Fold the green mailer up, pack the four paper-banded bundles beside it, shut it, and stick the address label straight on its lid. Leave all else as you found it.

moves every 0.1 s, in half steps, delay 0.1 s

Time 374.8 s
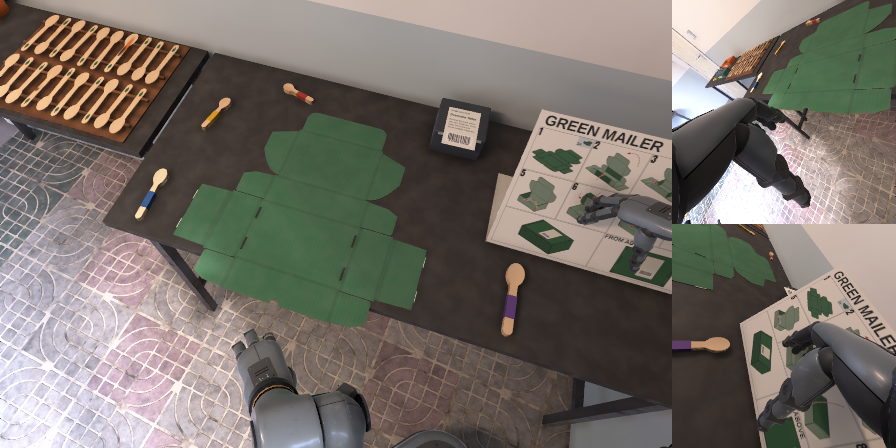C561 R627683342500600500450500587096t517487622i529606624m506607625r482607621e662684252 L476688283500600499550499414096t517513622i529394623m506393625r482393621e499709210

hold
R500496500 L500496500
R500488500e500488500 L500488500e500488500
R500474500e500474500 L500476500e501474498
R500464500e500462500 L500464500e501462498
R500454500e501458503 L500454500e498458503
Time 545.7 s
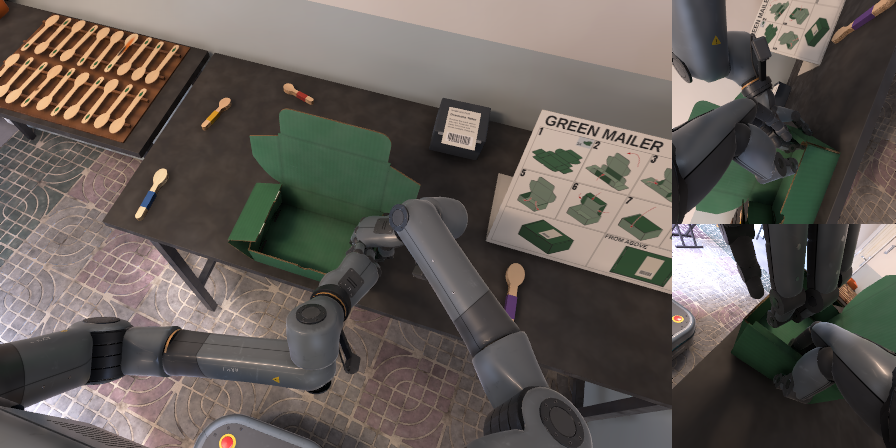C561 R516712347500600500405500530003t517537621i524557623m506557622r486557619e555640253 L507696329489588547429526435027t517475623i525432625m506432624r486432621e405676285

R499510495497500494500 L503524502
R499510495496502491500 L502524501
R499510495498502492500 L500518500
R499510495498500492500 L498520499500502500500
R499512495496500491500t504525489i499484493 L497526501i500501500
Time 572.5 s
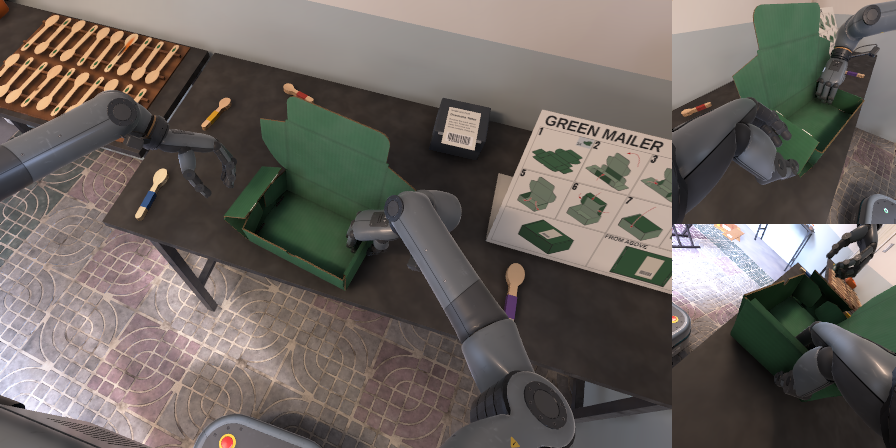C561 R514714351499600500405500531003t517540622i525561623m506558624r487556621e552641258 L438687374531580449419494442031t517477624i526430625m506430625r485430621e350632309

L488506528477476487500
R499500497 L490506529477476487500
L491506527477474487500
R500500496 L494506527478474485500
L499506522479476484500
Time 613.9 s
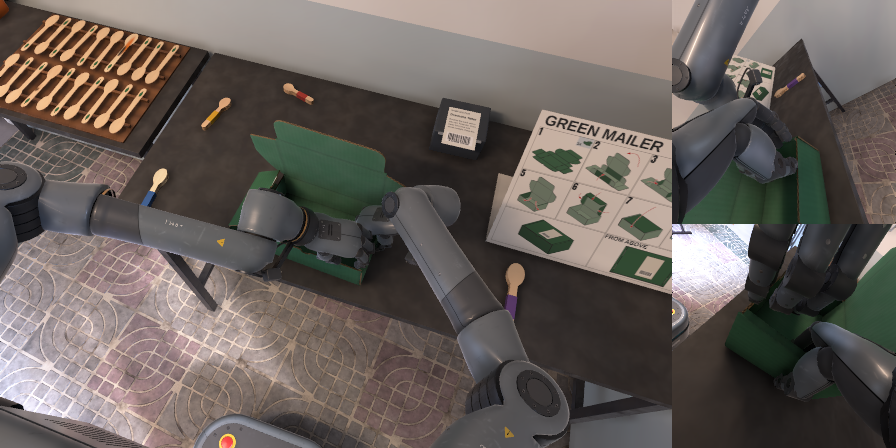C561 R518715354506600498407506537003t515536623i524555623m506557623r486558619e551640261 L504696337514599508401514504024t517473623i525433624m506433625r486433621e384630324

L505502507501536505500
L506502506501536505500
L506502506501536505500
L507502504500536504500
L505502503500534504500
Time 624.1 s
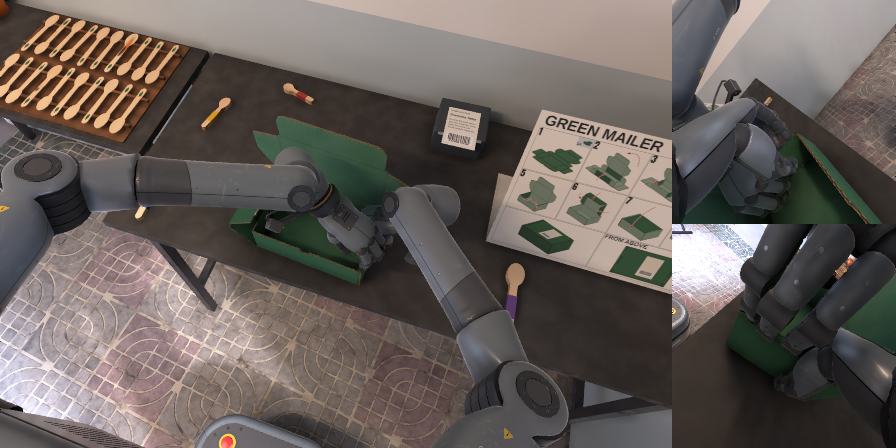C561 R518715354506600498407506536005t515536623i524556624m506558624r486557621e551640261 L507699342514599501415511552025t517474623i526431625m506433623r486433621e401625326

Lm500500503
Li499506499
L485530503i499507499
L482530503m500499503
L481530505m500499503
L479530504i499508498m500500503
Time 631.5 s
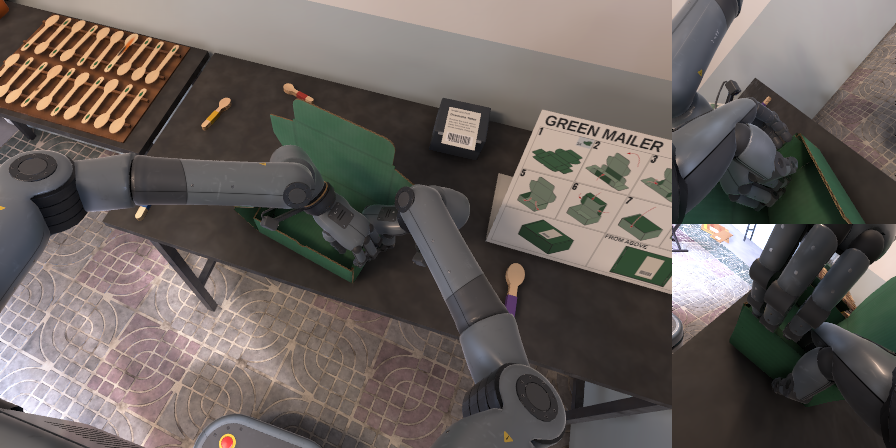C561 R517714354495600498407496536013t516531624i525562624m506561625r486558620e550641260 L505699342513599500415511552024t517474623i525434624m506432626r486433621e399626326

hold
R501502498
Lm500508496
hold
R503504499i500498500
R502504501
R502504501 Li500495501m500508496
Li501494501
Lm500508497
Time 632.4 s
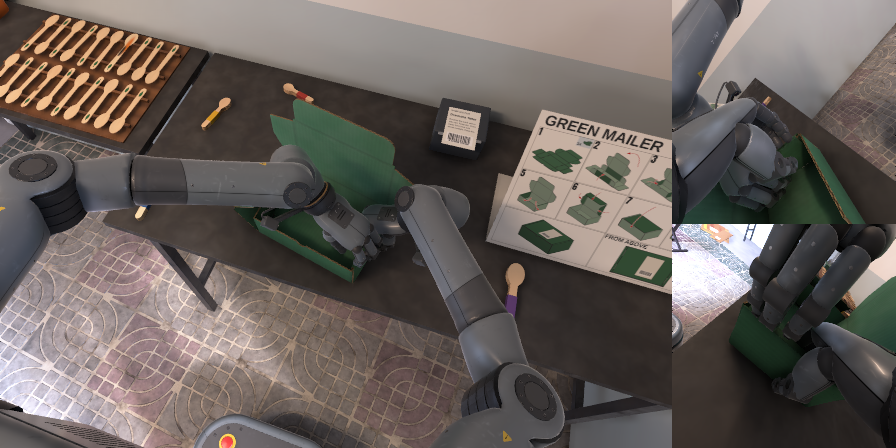C561 R517714354495600498407496536013t516531624i525561624m506561625r486558620e550641261 L505699342513599500415511552024t517474623i525434625m506432624r486433621e399626326

hold
hold
Li501494502
L490516501t500507500i501486501m500500499r499493500
L490496501t500512500i502478500m500492500r499488500
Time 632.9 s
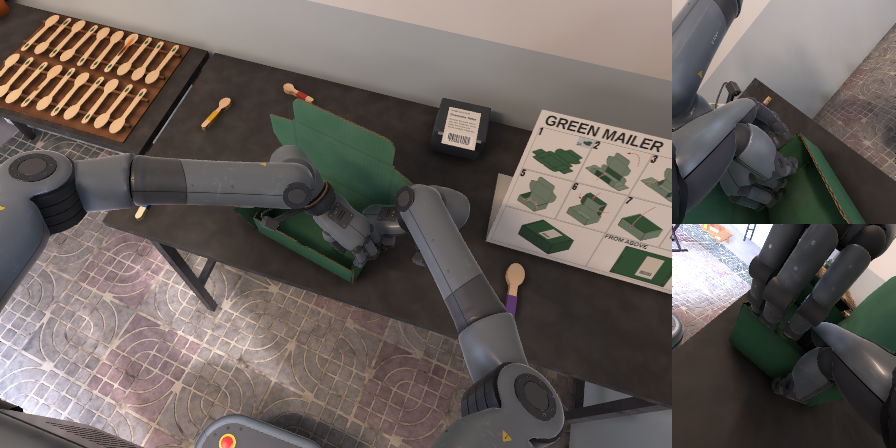C561 R517714354495600498407496536013t516531624i525561624m506561625r486558620e550641261 L505699342513599500415511552024t517474623i525433625m506433623r486432621e399626326

L485472503502496504500t500517500i503472498m500486500r499484500
Ri500499500 L472446509502492501500t500518500i502484499m500479501r499485500e488472505
Ri500499500 L462448513500484500500t500518500i501490500m500478501r498483500e479474504
Ri500500499 L465472517497472501500t500518500i501492501m500480501r498483500e483488502
Ri500500499 L468492519497464501500t500517498i501489499m500482500r498482500
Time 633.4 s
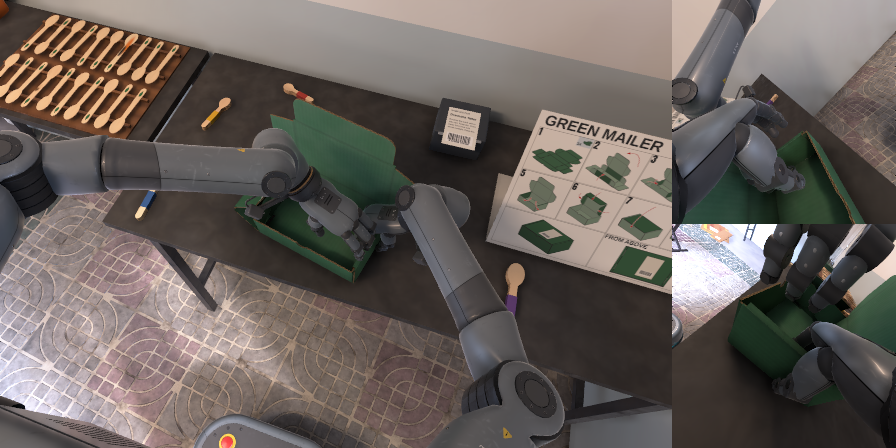C561 R517715355495600498407496536013t516531624i525561625m506560625r486558620e550641261 L499690346511599501411510544077t517499624i528403625m506407624r483408621e392618327

Rt500501499 L469498521497464501500t500517495i501487496m500483497r498482496
Ri500499500 L468498519497464501500t500513494i501489494m500486495r499486495
Rt500502499 L468498516497464501500i501491495m500492496
L468498516497462501500
L469498517497462501500
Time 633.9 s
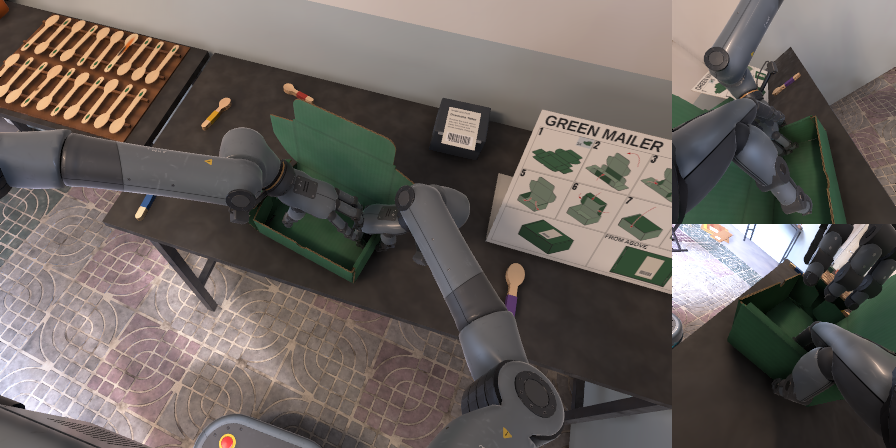C561 R517715355495600498407496537014t516531623i525562624m506561625r486558620e550641261 L490688352511599501401510511096t517520618i530389621m506385620r481385617e381612327

L469500517497462501500
Ri500498500 L469502514497462501500
Rt501503500 L472506509497464501500e493516496
Re467502534 L474508506500464500500e493528496
L476512505501462498500e491536495
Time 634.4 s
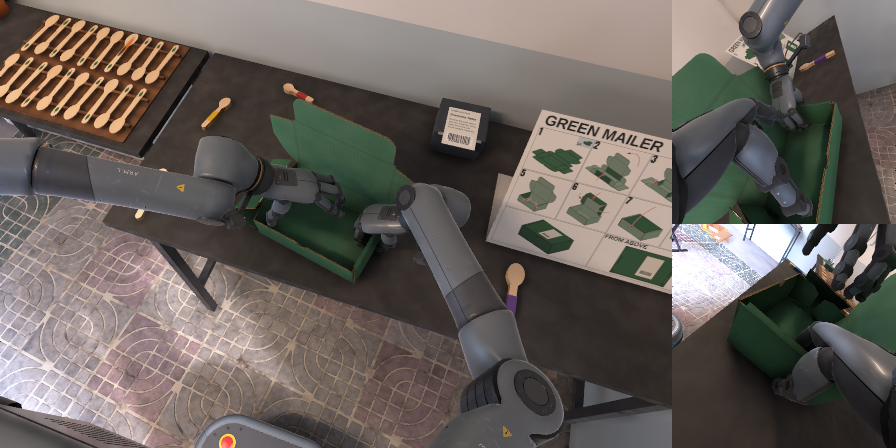C561 R518715355495600498407496537013t516531623i525561624m506561625r486558620e549640261 L483688358510600502403510476096t517521617i530388621m506385620r481385616e372610324

Rt500502500 L476514505500462500500e496544495
Ri500499500 L478508506500464500500e500538496
L476510505500464500500e505538496
L476510505501464498500e506534497
L475512504500464500500
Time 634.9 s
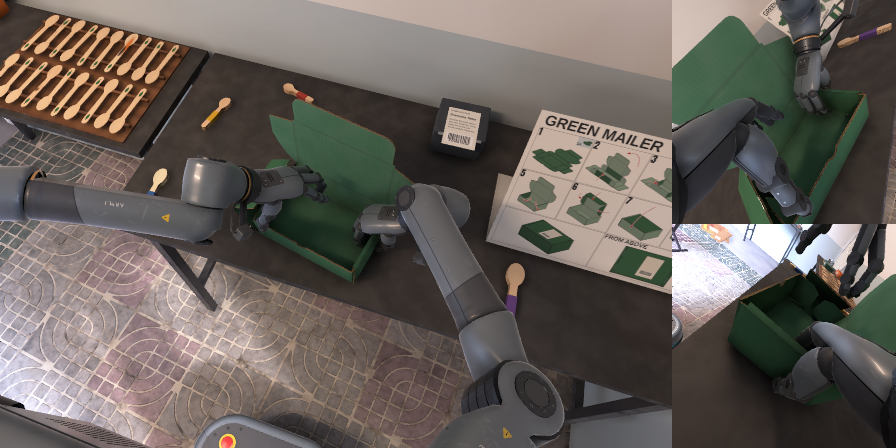C561 R517715355495600498407496537013t516532624i525561625m506561625r486558620e550641261 L476690361509599505418510443096t517521617i530388621m506385620r481385616e365621321

L476512505500464500500
Rt500502499 L476510505502464501500
L476510505502464501500
L476510505500464500500
L482508503500472500500
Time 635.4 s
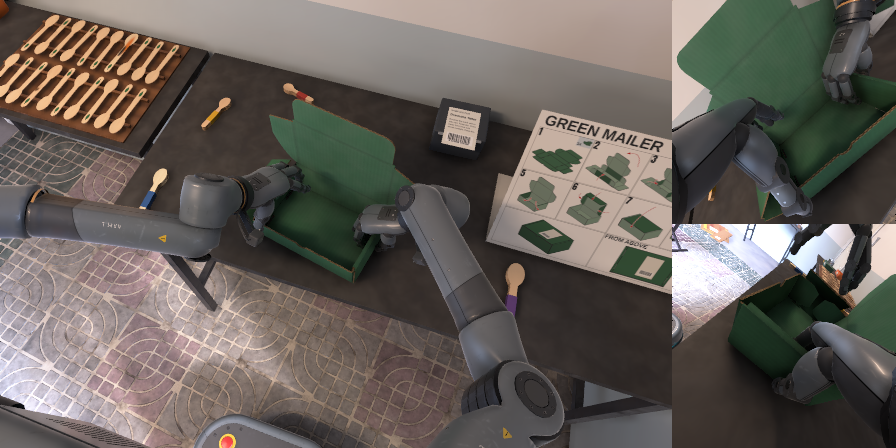C561 R517715355495600498407496537013t516532623i525561625m506561625r486558620e550641261 L470692363506599509442511419096t517521617i530388621m506385620r481385616e363628318

Ri500499499 L491506499
hold
Rt500501500
L499502497500500500500
R500496496 L501502498501508503500t500495503i499511504m500505503r501506503
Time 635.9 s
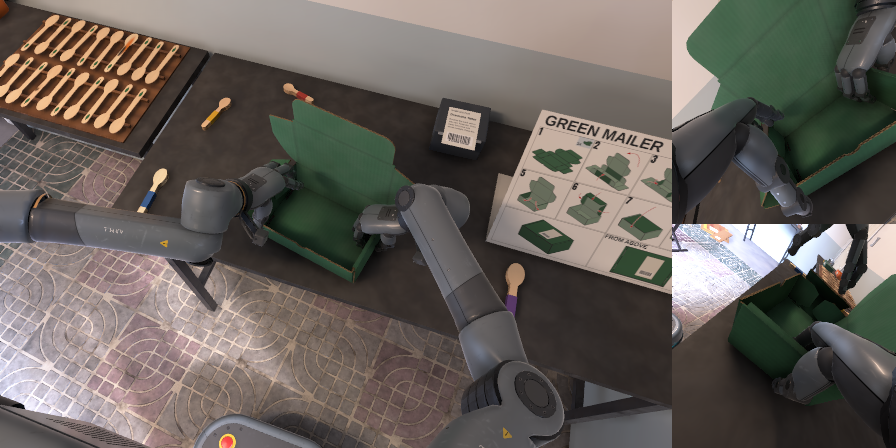C561 R517715355495600498407496537013t516531623i525561624m506561625r486558620e550641261 L468693364506599509450511414096t517521617i530388621m506385620r481385616e363630318

R500492496m500501500 L505498503500522504500t500490505i498517504m500511504r501511505
R500488496i500498500 L509496505500532507500t500489505m500512504r501512504e522474517
R500488496 L509498505500536507500t500490504i499511500m500511502r501510502e526470519
R500488496 L509498505500536507500t500493502i499509499m500510501r501511500
R500488496 L510498503500536507500t500493501i499511500m500512500r501512500
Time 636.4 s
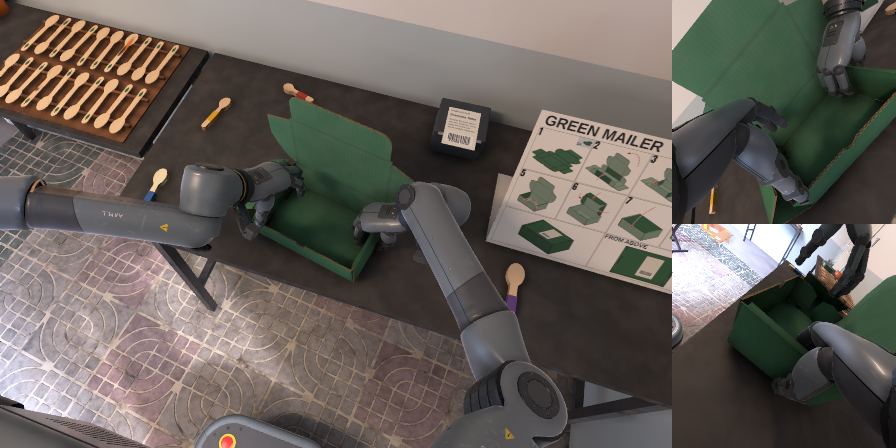C561 R517713355495600498407496537013t516531624i525561625m506561625r486558620e550640261 L470692366503600508430508429089t517509623i528408625m506399624r483399621e364624319

Ri500498499 L510496503500536507500t500493500i499511500m500512500r501512500
R500496496 L507496504499536506500t500489500i499512500m500512500r501512500
L507496504499536506500t500489500i500505500m500512500r501512500
L508498502500536507500t500489500i500505500m500512500r501512500
L509500501500536507500t500489500m500505500r500505500
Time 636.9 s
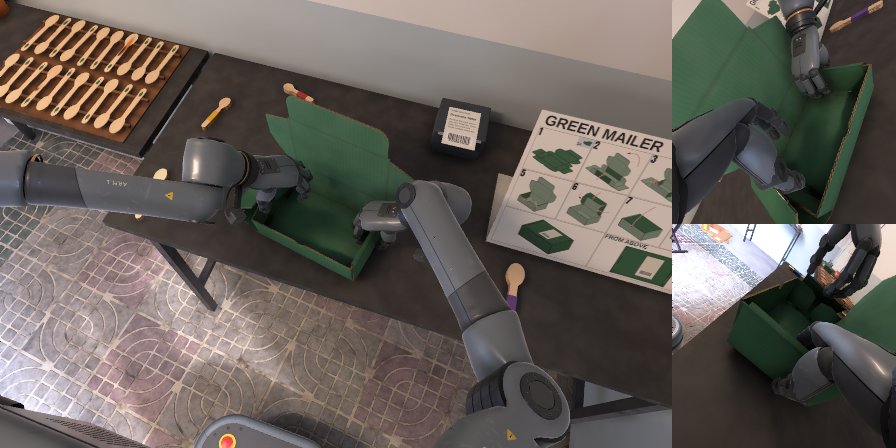C561 R517712355495600498407496536013t516531624i525561624m506561625r486558620e551640260 L472691368499600508410503457057t517494624i526423625m506418625r484419621e367616322

Rt501502499 L508500502502536508500t500490500m500505500r500504500
L507502504505536507500t500499500i500502500m500502500
L506506506506536506500t500495499i500504499m500504499
L505508507508534507500t500497500i500499500m500501500
R500498496t500502500 L507506508508534507500t500495500i500501500m500501500
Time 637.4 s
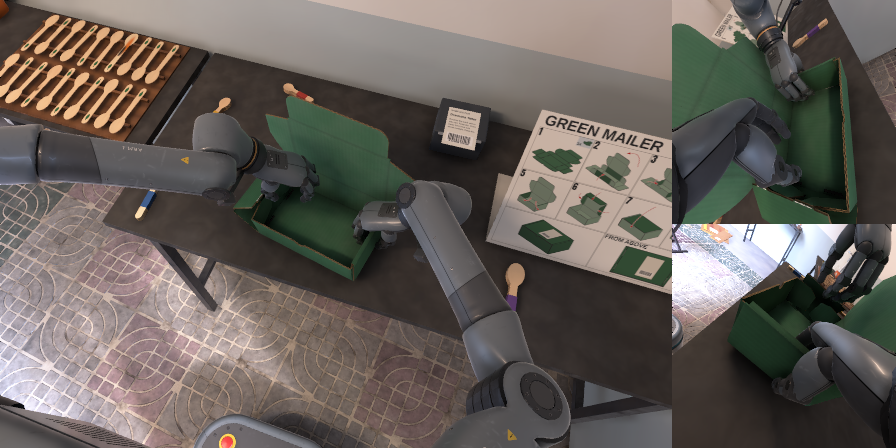C561 R517712355495600498407496537013t517532623i525561624m506561625r486558620e551640260 L475691371497599512401498490041t517484623i526428624m506426624r485424621e374608325

Ri500499500 L507506508509536505500t500498500i500498500m500499500
L505508507510536506500i500499500e556526511
L504506509509536508500e555530509
L506504510509534508500e558538508
L505506507508534507500e561540507
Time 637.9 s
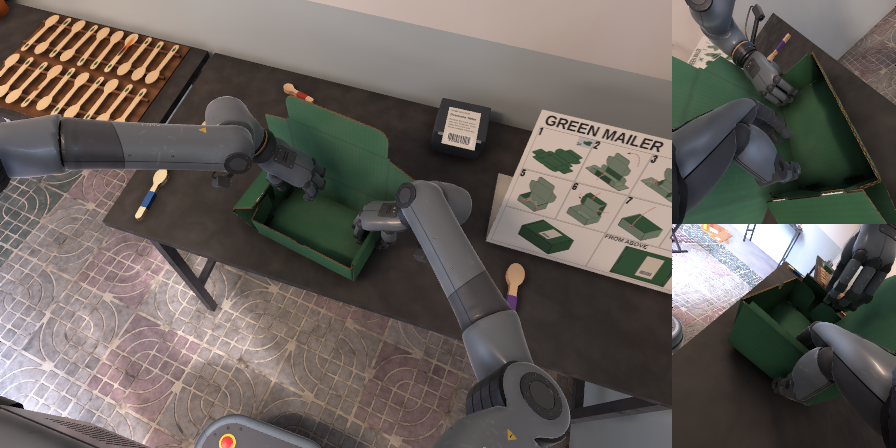C561 R517712355495600498407496537013t516532623i525561624m506561625r486558620e551640260 L477693375497598521403492523040t517481623i526426625m506425624r485425621e381610327

Rt500501500 L505504512509536505500
L501512510509536505500
L497520510507536504500
L490522513505530503500
L478520515502520501500
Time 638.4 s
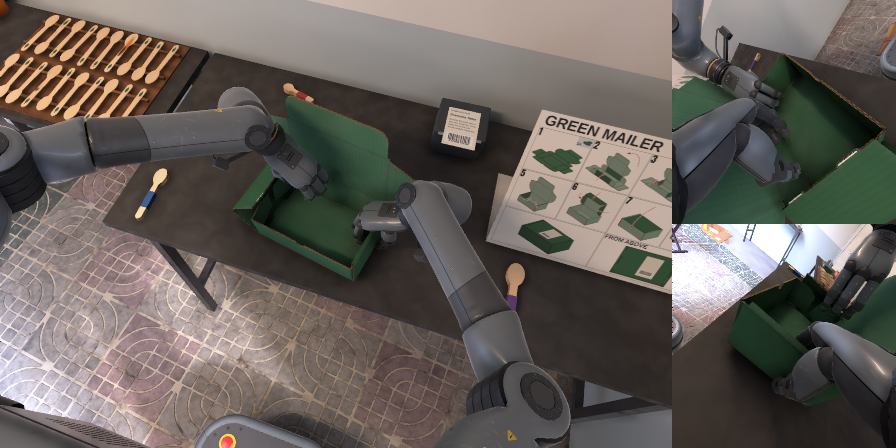C561 R517712355495600498407496537013t516532624i525561624m506561625r486558620e551640260 L478697379502596527416487553040t517481623i526425625m506425624r485425621e388616327

L469512517502512501500
L462504517
L461498515501502498500
Rt500501499i500498499 L462498513
L475506507t499501500
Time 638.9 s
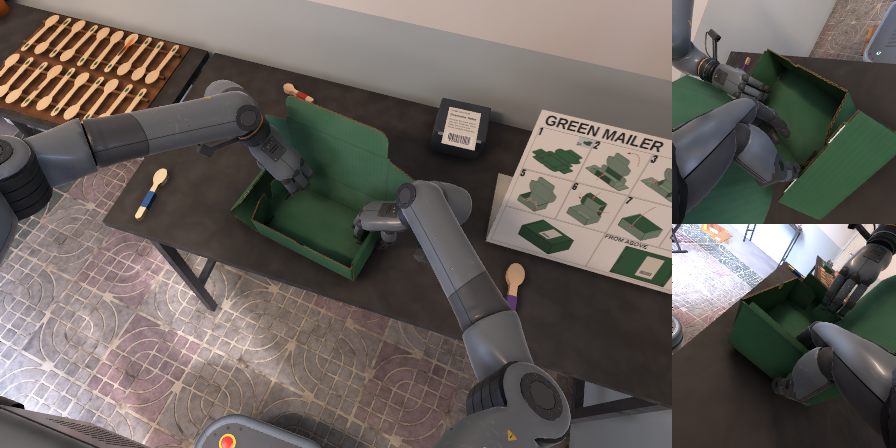C561 R517712355495600498407496537013t516532624i525561624m506561625r486558620e551640260 L468699386504596527420487559039t517481623i526425625m506425624r485425621e388620327

L493516496502504501500
L507522488
Rt500501500 L511524485500504500500
L511524485
L513522482501504498500
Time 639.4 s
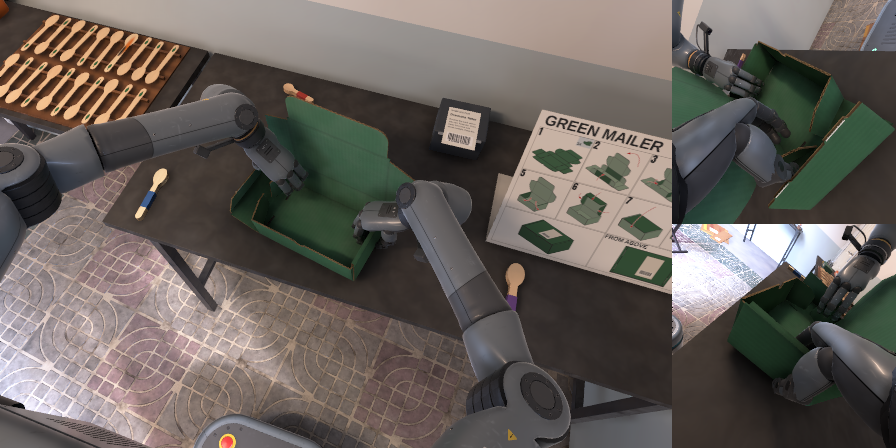C561 R517712355495600498407496537013t516531623i525561624m506561625r486558620e551640260 L466706389503596526420487559040t516482623i526425625m506425624r485425621e389623326

Ri500499500 L511514481
Lt501500500
L512496479
hold
Ri500498500
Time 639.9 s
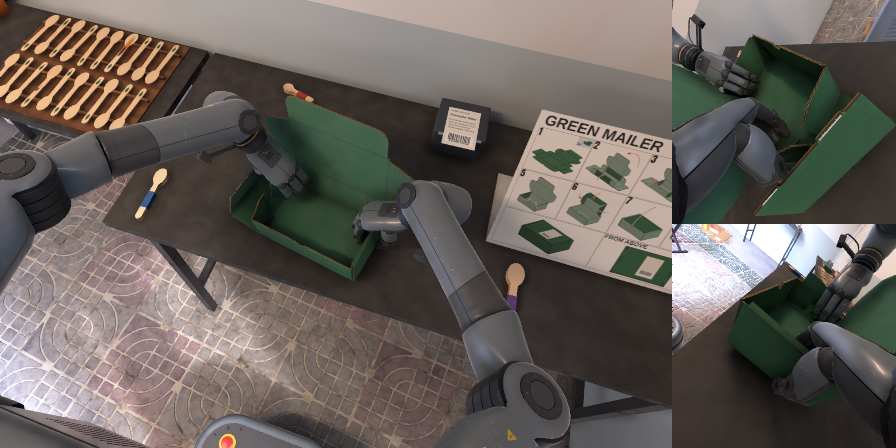C561 R517712355495600498407496537014t516531623i525561624m506561625r486558620e551640260 L466709389503596527420487559040t517482623i526425625m506425624r485425621e392626326

hold
L511492476
R500496493 L511490476
hold
L513490477e556504500
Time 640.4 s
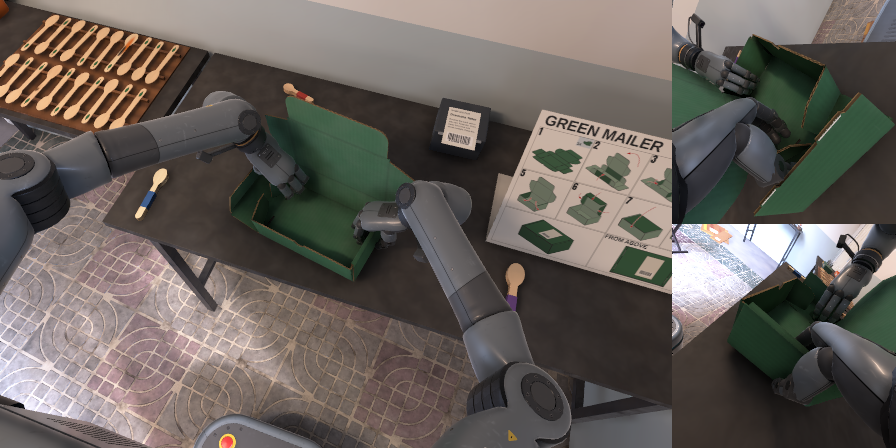C561 R517711355495600498407496537013t516531623i525561625m506561625r486558620e551640260 L466709389503596527420486558040t517482623i526425625m506425624r485425621e391626326

R500498496
Rt500502501
hold
R500496496t500502500i500499499
Re475506532 L511492476e548520497
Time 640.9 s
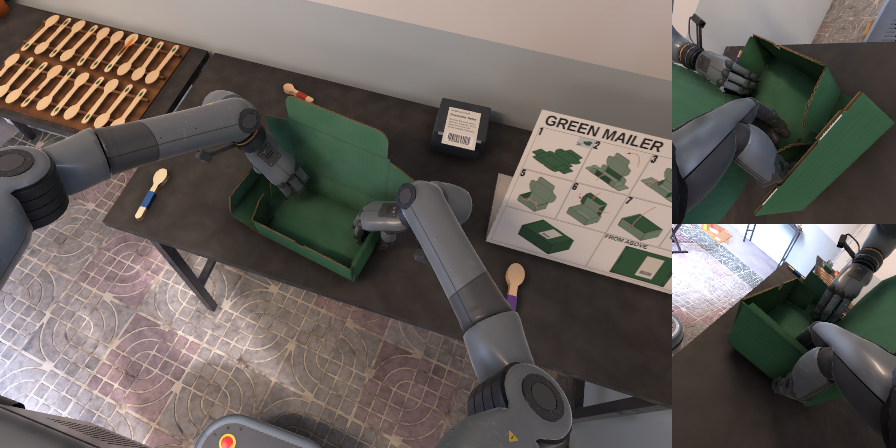C561 R517711355495600498407496537013t516531624i525561625m506561625r486558620e551640260 L466709389503596527420486558040t517482623i526425625m506425624r485425621e392625326

Re478512531 L510492478e544524500
Re480520530 L508494482e541528501
Re481522528 L507494483e538530501
Rt500501499e481524528 L505494484502502501500e538532501
R499498497e479522529 L506496485e541530501
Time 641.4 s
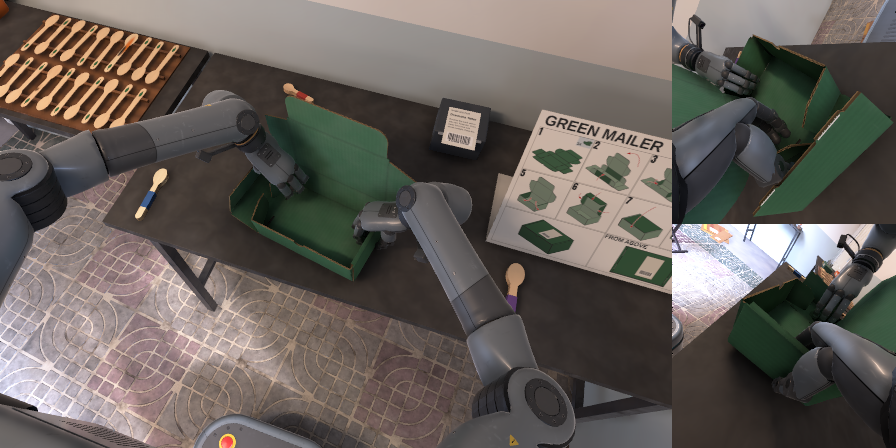C561 R517711355495600498407496536013t516532624i525561624m506561625r486558620e553642259 L466709389504596527420487559040t517482623i526425625m506425624r485425621e390627327

Re479520529 Le544528500
R500500496
L504496486
Ri500498500
hold
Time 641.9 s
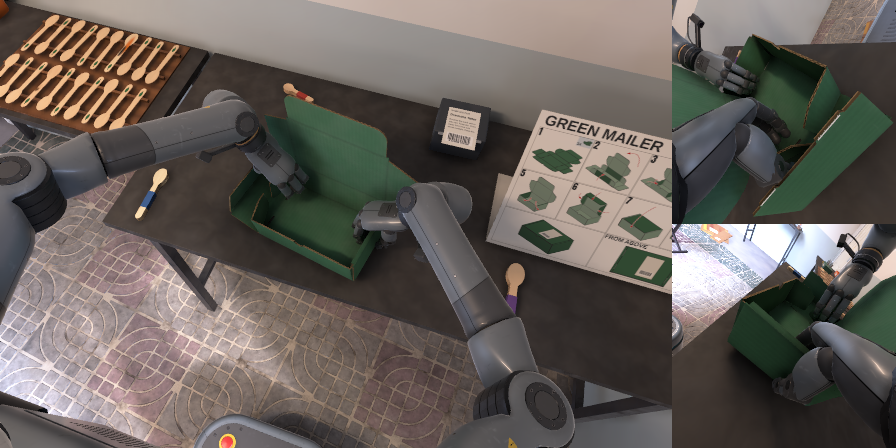C561 R517711355495600498407496537013t516532623i525561624m506561625r486558620e554645259 L466709389503596527420486558040t517482623i526425625m506425624r485425621e388629327

hold
hold
L520504477494502499500
L535510467488504497500
L539514465488504497500
L534514464490504497500
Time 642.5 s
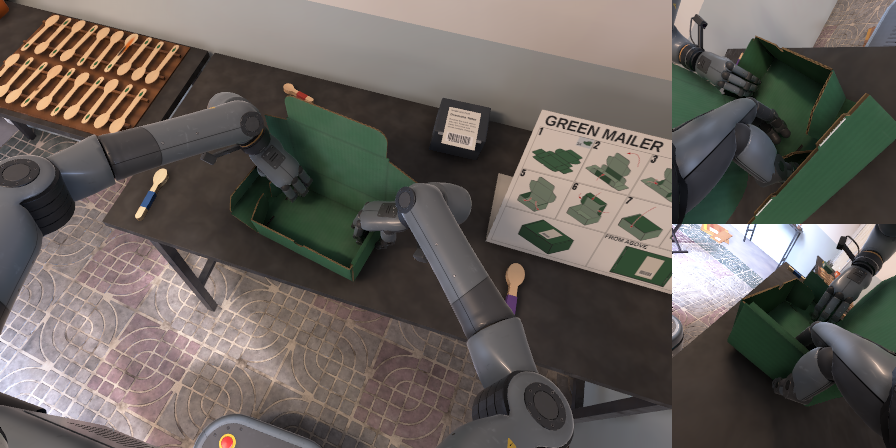C561 R517711355495600498407496536013t516531623i525561624m506561625r486558620e554645259 L469710387504597522420490559040t517482623i526425625m506425624r485425621e392631327

L526514467
L517514471499506497500
L513514473t499500500
L514514471
Ri500499499 L514512471
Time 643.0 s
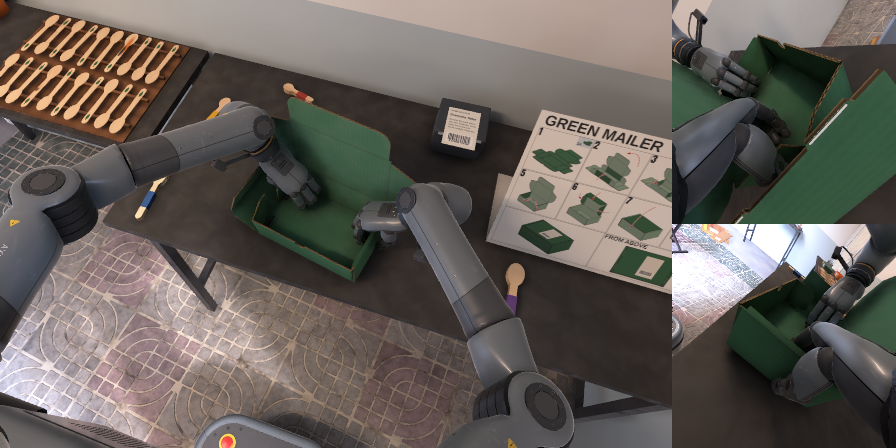C561 R517711354495600498407496536014t516531623i525561625m506561625r486558620e554645259 L472715385505598517419494559040t517482623i526426624m506425624r485425621e397635326

Rt501502500
hold
Rt501503500 Li500498501
Ri500499500 Lt501499500
L514508471
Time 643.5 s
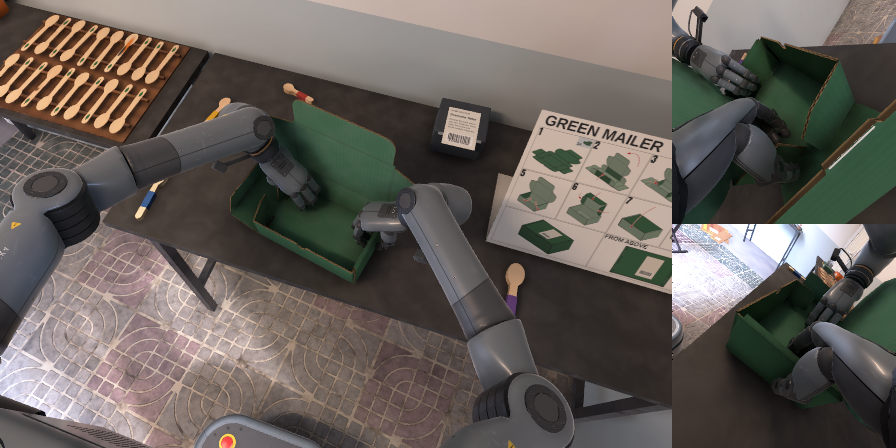C561 R517711354495600498407496536014t516531624i525561624m506561625r486558620e554645259 L472716385505598517419494558040t516482623i526426624m506425624r485425621e398636326

L513502473
L510496475
Ri500498500 L509490477i500497501
Rt500503499 L506484478i500497501
L502476480503502499500
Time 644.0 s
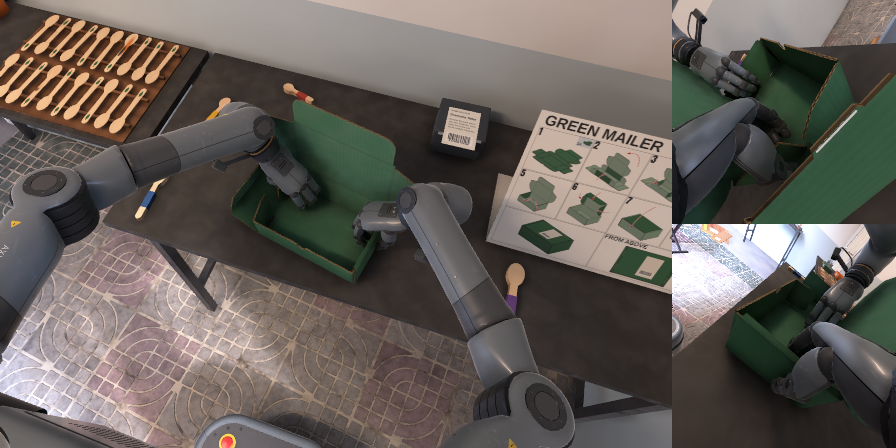C561 R517711354495600498407496536014t517531624i525561624m506561625r486558620e554645259 L472716385505598517420494559039t517481623i526425625m506425624r485425621e397635326

L497470485501498498500i500500499
L495470485500498500500i500501499
Ri500498499 L495472485500498500500i500501499e534492501
L501478482
Lt500501500
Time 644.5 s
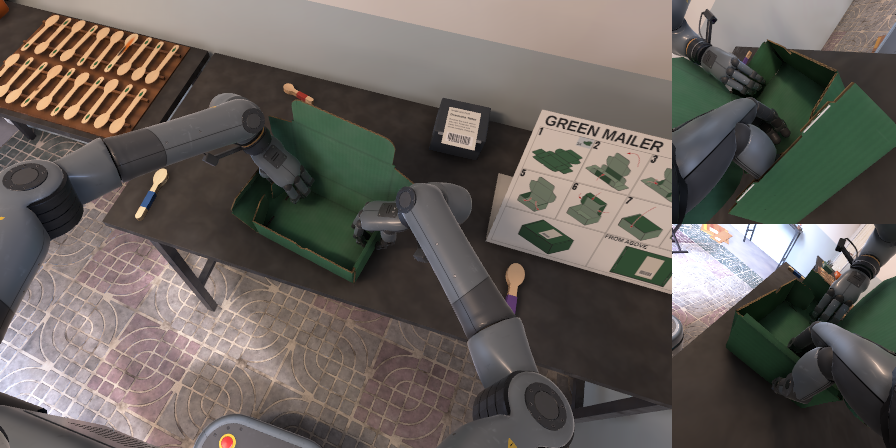C561 R517711355495600498407496536013t517532623i525561625m506561625r486558620e554645259 L468710387503598517416493554040t517481623i526425625m506425624r485425621e392632327

Rt499502499
hold
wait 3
Rt500502500 L509498480
hold
hold
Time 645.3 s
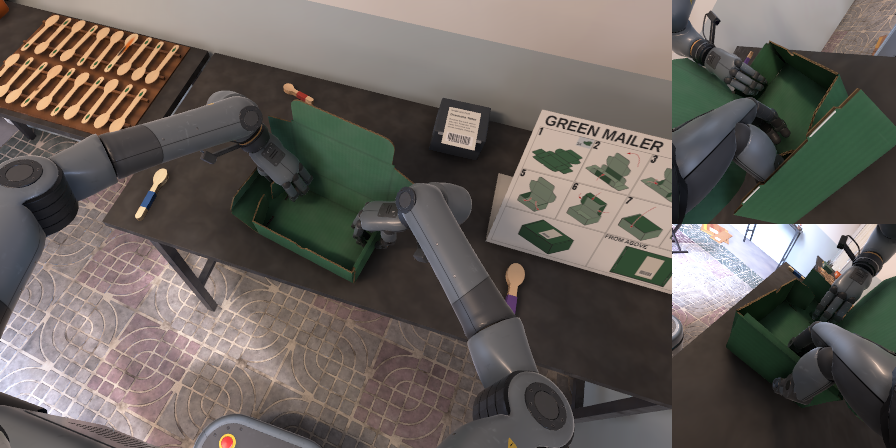C561 R517711355495600498407496536013t516532623i525561624m506561625r486558620e554645259 L468709387504598517416493554040t517482623i526425624m506425624r485425621e392631327

hold
Lt500495500i500504500m500504500r500505500
Rt501501500
Li500504500m500504500r500505500
Ri500499500 Lt500496500i500504500m500504500r500505500
Li500504500m500504500r500505500
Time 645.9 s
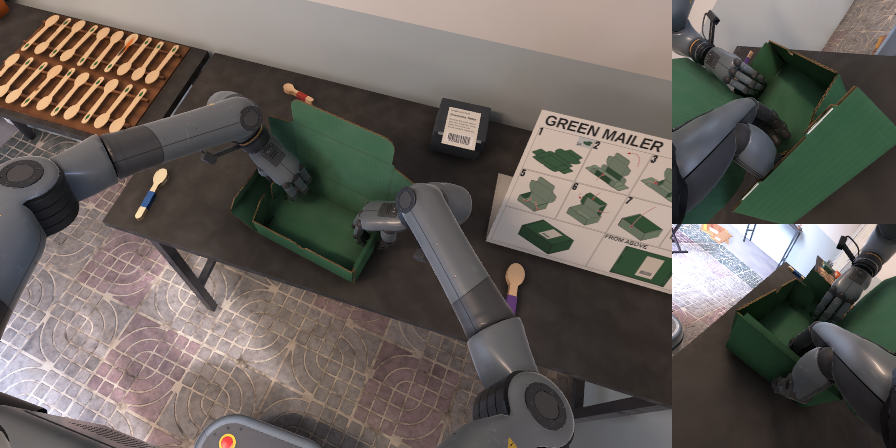C561 R517711355495600498407496537013t516532623i525561624m506561625r486558620e554645259 L468710387503598517416493554032t517477623i526429624m506429624r485430621e392631327

Lt500497500i500504500m500504500r500505500
Lt500496500i500504500m500504500r500505500
Li500504500m500504500r500505500
Rt500501499 Lt500496500i500504500m500504500r500505500
Ri500498500 Lt500496500i500504500m500504500r500505500
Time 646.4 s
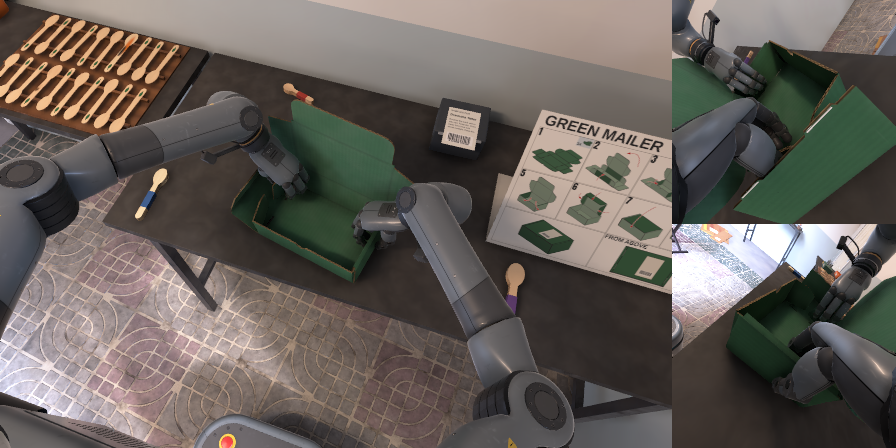C561 R517711355495600498407496536013t517532623i525561624m506561625r486558620e554645259 L468710387503598517416493554021t517472624i525435624m506436624r486438621e392631327

Lt500496500i500504500m500504500r500505500
Lt500496500i500504500m500504500r500505500
Lt500495500i500504500m500504500r500505500
Lt500495500i500504500m500504500r500505500
Ri500499499 Lt500495500i500504500m500504500
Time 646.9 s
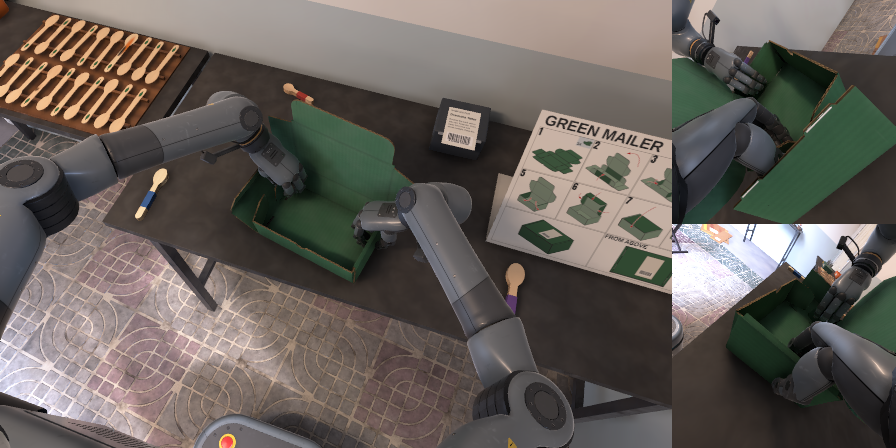C561 R517711355495600498407496536013t516531623i525561625m506561625r486558620e554645259 L468710387503598517416493554009t517467624i525441625m506442624r487446621e392631327

Lt500495500i500505500m500504500
Lt500495500i500505500m500505500
Rt499502500 Lt500497499i500501500m500500499
Lt501490496i500504498m500501499r500502499
Lt502482493i499508496m500503498r500503498
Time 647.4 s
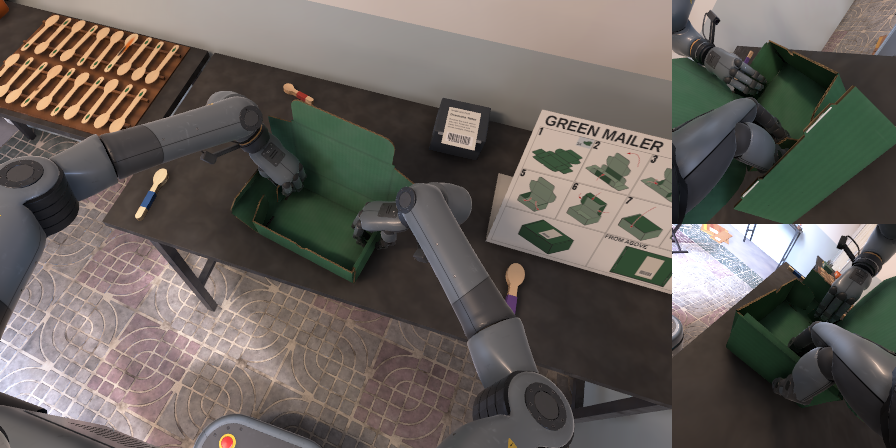C561 R517711355495600498407496536013t516532623i525561624m506561625r486558620e554645259 L468710387503598517416493554001t517463624i524445625m506446624r487448621e392631327

Rt500502500 Lt502480492i499511495m500505498r500504498
Lr500503499
Li499512495
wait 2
L507496481506502497500
L502498480509502496500
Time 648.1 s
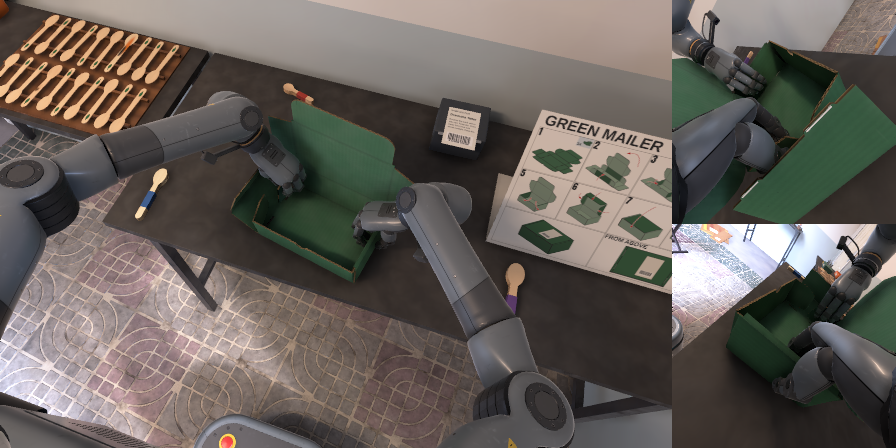C561 R517711355495600498407496537013t516532623i525561624m506561625r486558620e554645259 L468710387504598518416493554000t517461623i524446624m506447624r487449621e392631327

Rt501501500 L500500484509502496500
L497502489509500496500
L496504491509500496500
L496504491509500496500
hold
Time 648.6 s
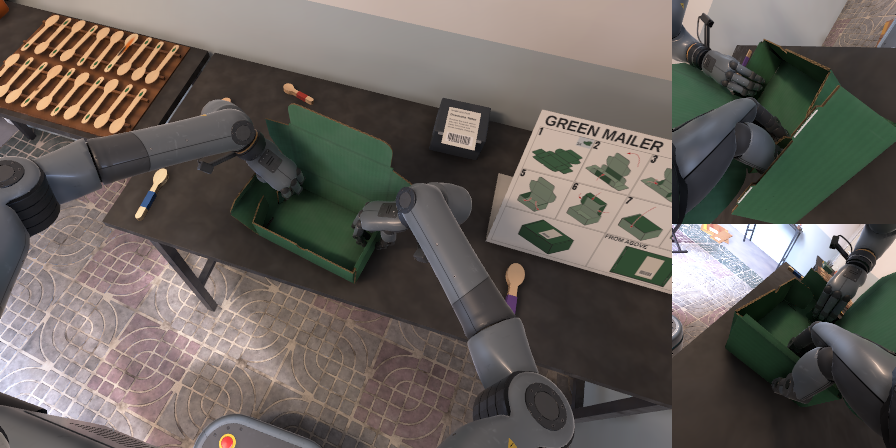C561 R517711355495600498407496537013t516531624i525561624m506561625r486558620e554645259 L468710386508596525416493554000t517461623i524446624m506447624r487449621e385631326

L496502495503500499500
Rt500502499i500498500
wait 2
L499502495
L497506494
L497508494
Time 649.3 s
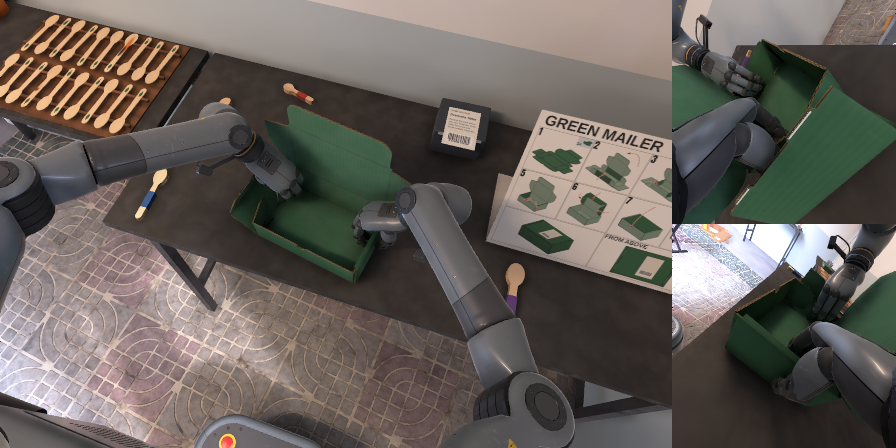C561 R517711354495600498407496537013t516531623i525561625m506561625r486558620e554645259 L468710386509596527416492553000t517461623i524446624m506447624r487449621e383631326

L497508494
hold
Rt501503500
hold
hold
Ri500499499 L497506494
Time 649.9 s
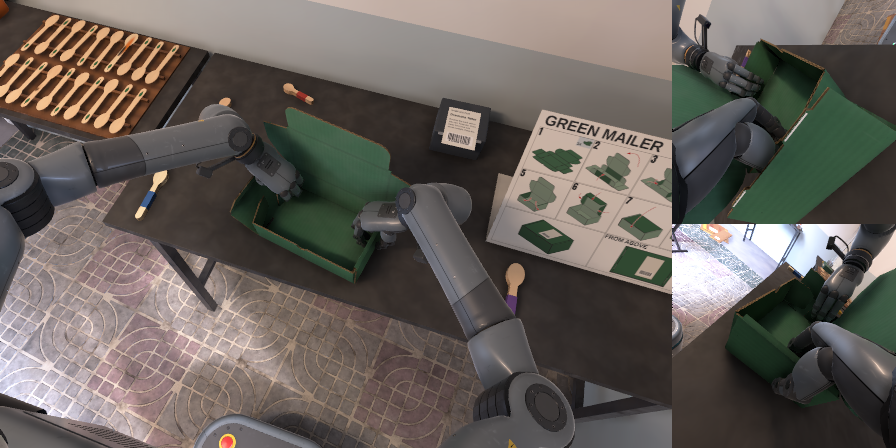C561 R517711354495600498407496537013t516531624i525561625m506561625r486558620e554645259 L468711385509596527416493553000t517461623i524446624m506447624r487450621e383631326

L497508494
L495510493
Rt500503499 L495510493
hold
L497508494
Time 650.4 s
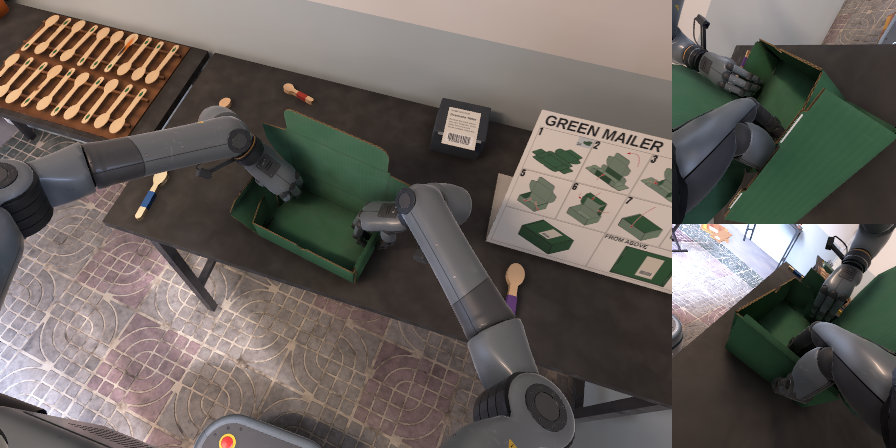C561 R517711354496600498407497537013t516532623i525561624m506561625r486558620e554645259 L467712385509596527416493553000t517461623i524446624m506447623r487450620e383631326

hold
Rt501502499
Rt501501500i500501500m500497500r500499501
Rt501500500m500495500r500497501
R502500497i500501500m500495500r500496500
R503500495t501507498i500498499m500499499r500499500
R505500496t503522492i499490497m500496497r500499499
R505500496t504534484i499482493m500492495r500498499
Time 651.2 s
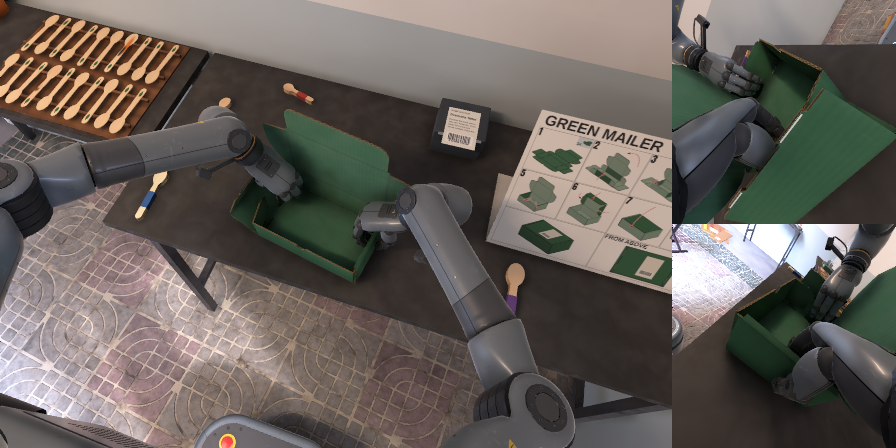C561 R517711354495600498407496536010t517533623i525561624m506559625r487556621e554645259 L467712385509596527416493553000t517461623i524446624m506447623r487450620e383631326

Rt505534483i499483493m500490495r500496498
Rt505531485i499483493r500495498
Ri499482493m500490496
hold
Rt505531484m500490495 Lt504481493m500504498r500501500
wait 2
Lt502490497i500506498m500502499
L496506495t499500500i500501500m500500501r500500499
L496504495t500501500i500499500m500499500r500499500
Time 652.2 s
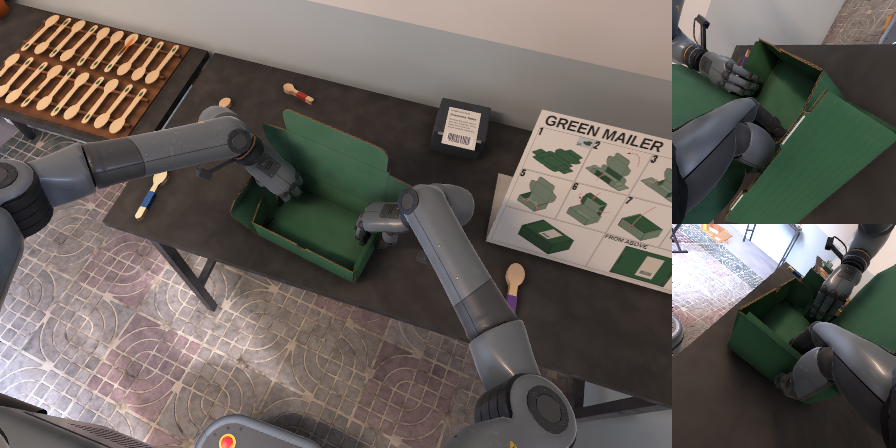C561 R518711354495600498407496537003t516538622i525558623m506557624r487555621e555645258 L467712385509596527416493553000t517461623i524446624m506447623r487450621e383631326

L496502495t500501500i500498500m500498500r500498500
Lt500501500i500497500m500497500r500497500
L499496497t500502499i500497500m500497500r500497500
R500500496 L499494497t500509499i501492500m500491500r499489500
L498492496500500500500t500514500i501487500m500486501r499485500
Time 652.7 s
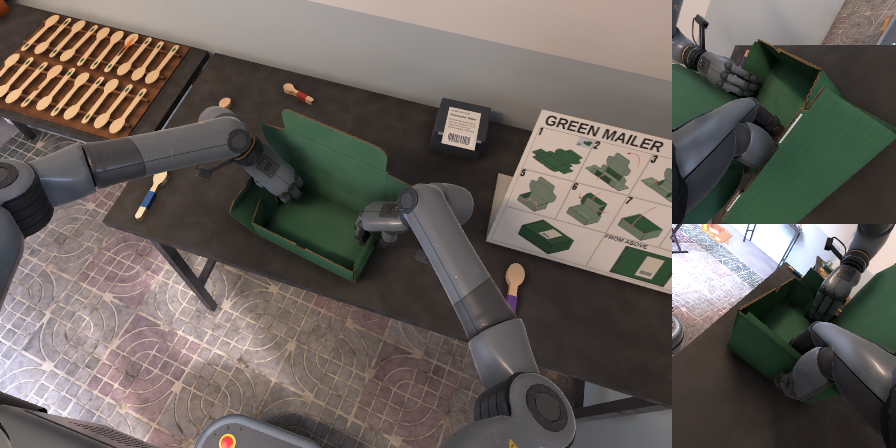C561 R518711354495600498407496536003t516538622i525558623m506557624r487555621e555645259 L467712385508596527416492554004t517464624i524442625m506444624r487447620e383631326

L490488490490494506500t500514500i501486500m500484501r498482501
L483484481482488511500i501490500r499489501
L482486476480488511500r499493500
L482492471483488509500
L484496468486488508500t500502500e527502502
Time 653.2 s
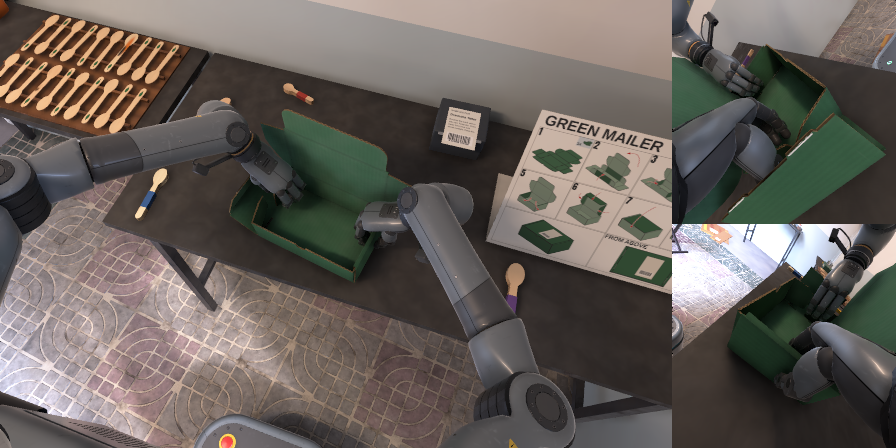C561 R518711354495600498407496536003t516538622i525558623m506557624r487555621e554645259 L464710382501599516413493549036t517479623i526427625m506427625r485427621e382630326

L482498467489488507500t500502501e523502504
L483498465489490507500t500501501e521506503
Rt504530485i499482492r500494498 L484500468490490506500e520512502
L491500479494494503500e529514505
hold
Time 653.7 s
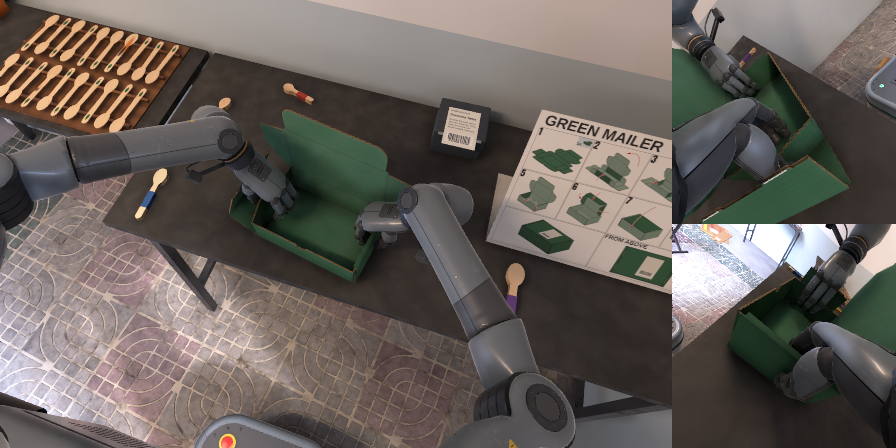C561 R518711354495600498407496536003t516538622i525558623m506557624r487555621e554645259 L460709373494600504409493540039t516481624i526426625m506426625r485426621e378626326

hold
hold
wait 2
L498500496
L497500498
hold
